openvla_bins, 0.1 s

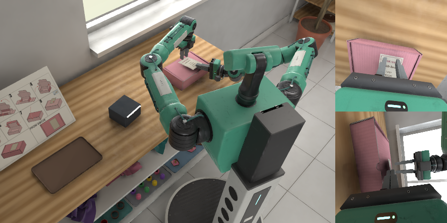R 169 -253 1872, -90 -25 35, -7 -71 -70, 0. L 92 -314 1904, -5 67 74, 69 -51 51, 26. Base. Camera 1293, 5 -67 -74

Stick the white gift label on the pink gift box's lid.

127 128 129 128 128 128 1 127 131 131 128 128 128 60 128 128 128
